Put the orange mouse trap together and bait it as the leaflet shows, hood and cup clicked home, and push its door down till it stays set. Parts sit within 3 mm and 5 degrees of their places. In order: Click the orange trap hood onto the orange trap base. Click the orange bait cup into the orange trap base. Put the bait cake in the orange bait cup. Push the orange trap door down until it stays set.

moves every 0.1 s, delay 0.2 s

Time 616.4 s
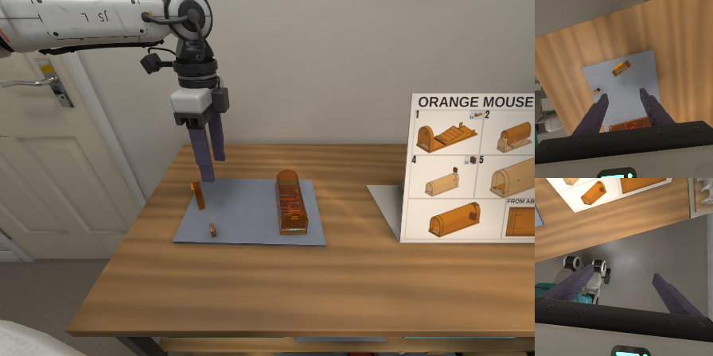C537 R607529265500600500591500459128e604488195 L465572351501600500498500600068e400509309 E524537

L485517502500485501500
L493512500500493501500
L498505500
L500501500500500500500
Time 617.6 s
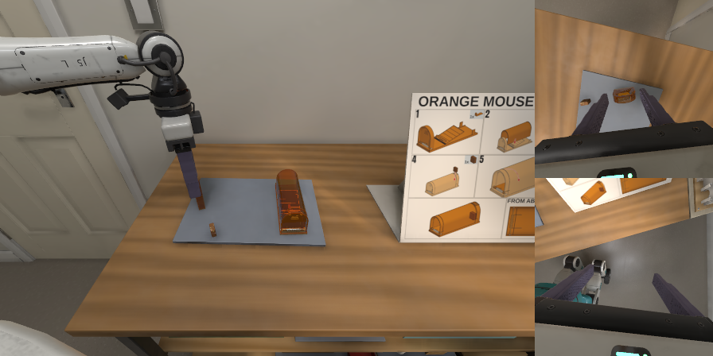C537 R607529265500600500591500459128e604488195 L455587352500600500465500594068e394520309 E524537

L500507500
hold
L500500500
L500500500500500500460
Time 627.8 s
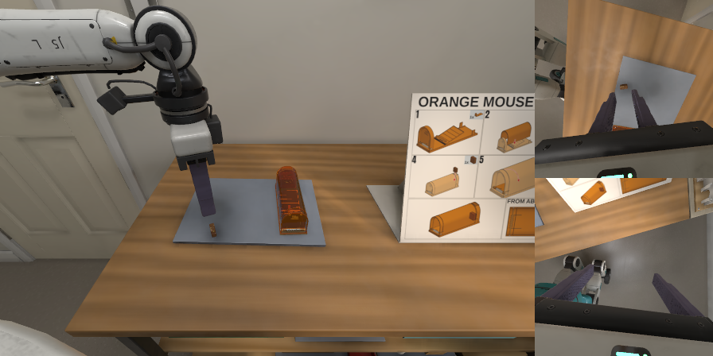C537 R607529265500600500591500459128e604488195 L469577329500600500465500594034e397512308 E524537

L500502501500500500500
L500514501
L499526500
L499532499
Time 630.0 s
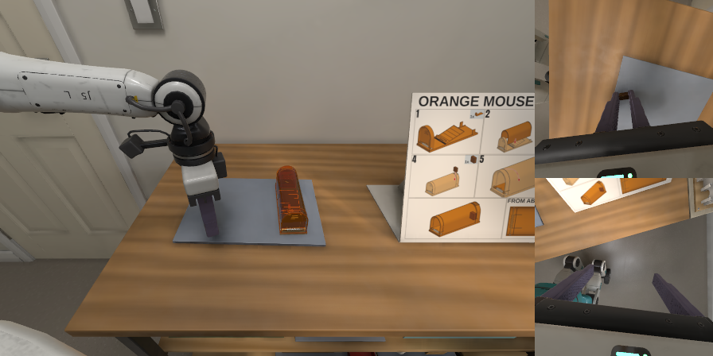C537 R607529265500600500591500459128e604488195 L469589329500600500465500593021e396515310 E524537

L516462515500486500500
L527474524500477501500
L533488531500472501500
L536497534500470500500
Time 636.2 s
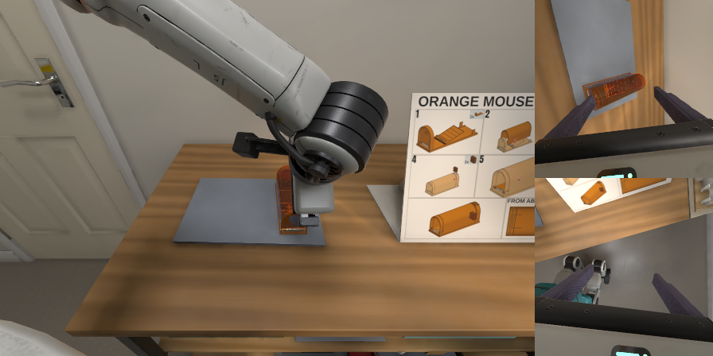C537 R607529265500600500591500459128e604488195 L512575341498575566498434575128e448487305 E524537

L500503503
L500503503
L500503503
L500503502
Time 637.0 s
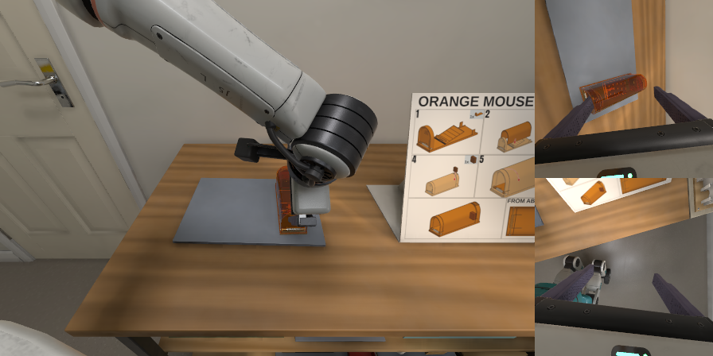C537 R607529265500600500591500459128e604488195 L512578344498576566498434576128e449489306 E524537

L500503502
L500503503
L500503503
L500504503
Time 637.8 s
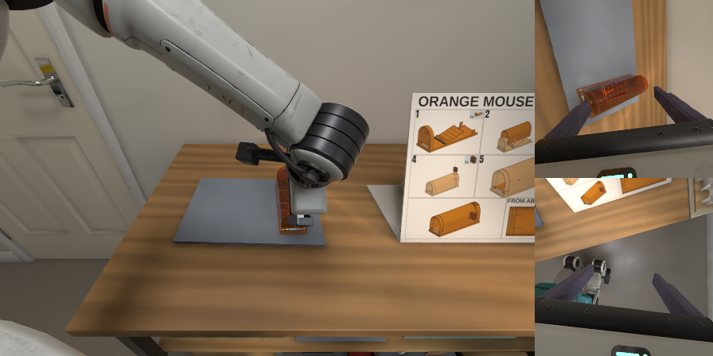C537 R607529265500600500591500459128e604488195 L511581346498576566498434575128e449490308 E524537

L500504504
L500504503
L500504502
L500505502
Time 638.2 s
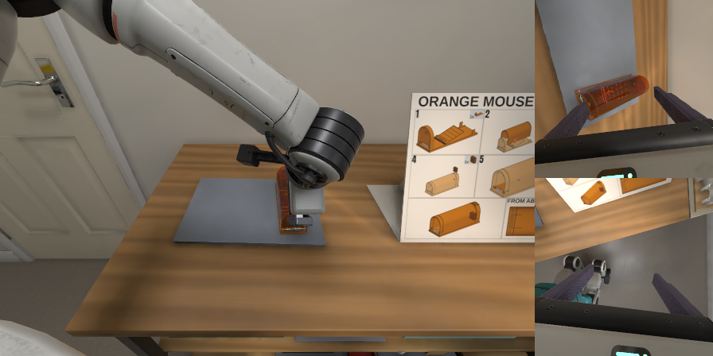C537 R607529265500600500591500459128e604488195 L512582347498576565498435576128e449491309 E524537

L500505502
hold
hold
hold
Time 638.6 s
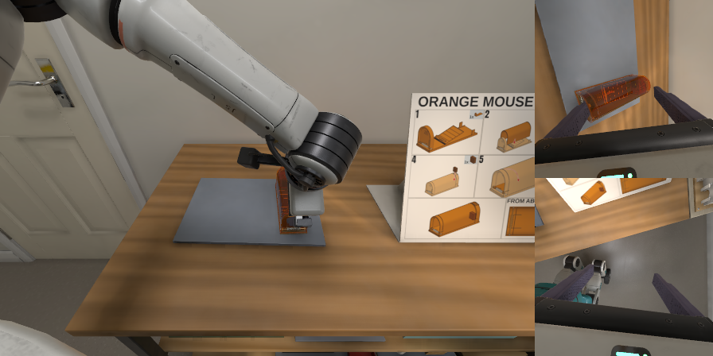C537 R607529265500600500591500459128e604488195 L512583348498576565498435576128e450492310 E524537

hold
L500490493
L500477483e496485486
L501467474e494480482
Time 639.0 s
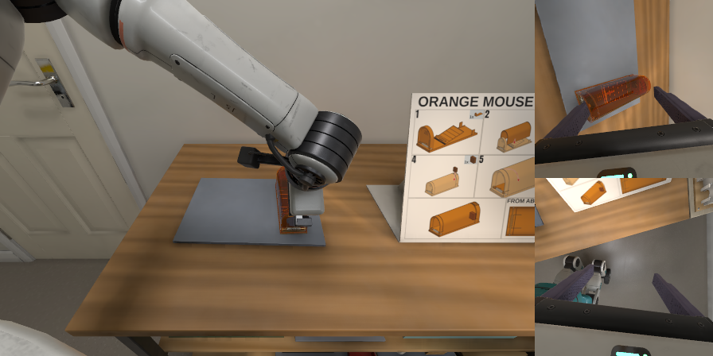C537 R607529265500600500591500459128e604488195 L511582346498576565498435576128e449491309 E524537

L501464470499500500500e492481482
L499465470495500500500e485485485
L498464470490500500500e481490488
L497464470486500500500
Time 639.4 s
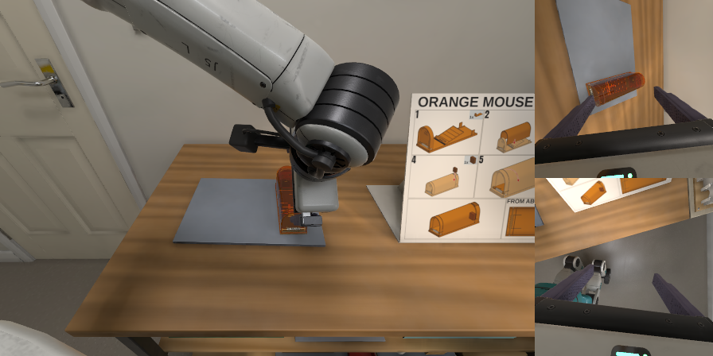C537 R607529265500600500591500459128e604488195 L511565333499579562498438579128e445483301 E524537

L496466472485500500500
L496472477486500500500
L497478482489500500500
L499488490494500500500
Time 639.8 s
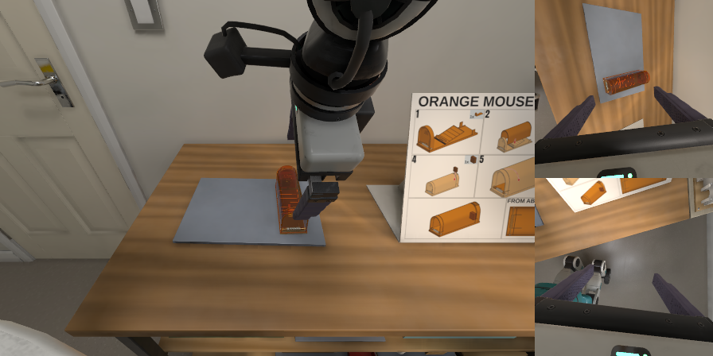C537 R607529265500600500591500459128e604488195 L510552321499590544498456590128e436482299 E524537

hold
hold
hold
L500500500
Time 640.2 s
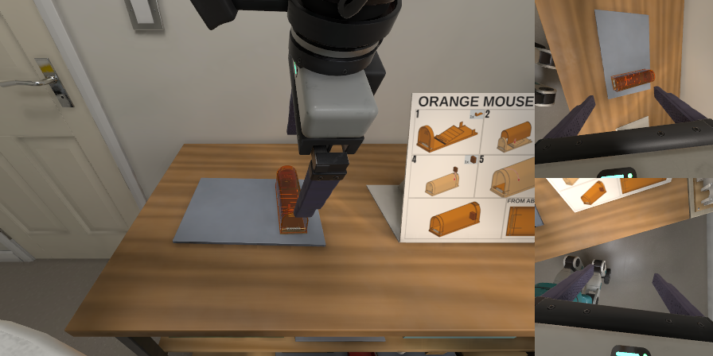C537 R607529265500600500591500459128e604488195 L509550320499591541498459591128e435482299 E524537

hold
hold
hold
hold
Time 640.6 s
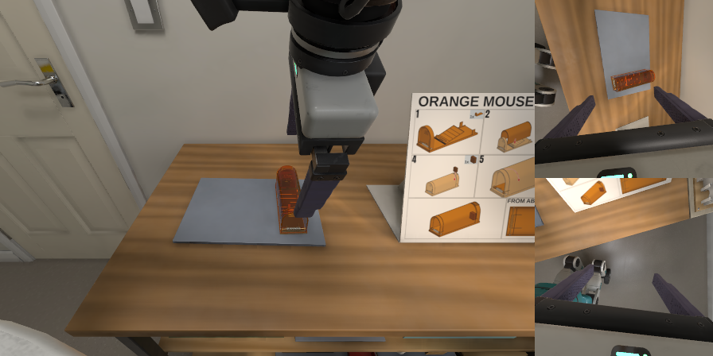C537 R607529265500600500591500459128e604488195 L509550320499591541498459591128e436482299 E524537

hold
hold
hold
hold
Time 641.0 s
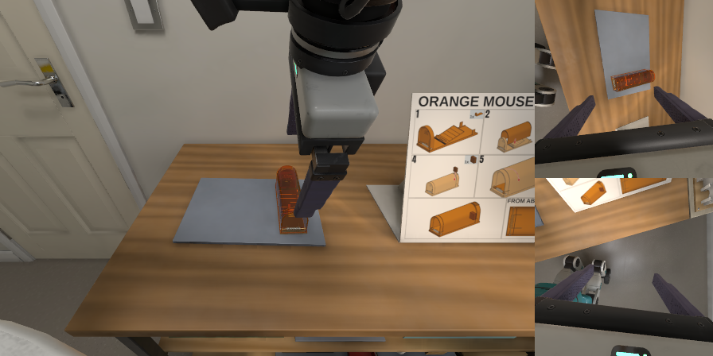C537 R607529265500600500591500459128e604488195 L509550320499591541498459591128e436482299 E524537

done
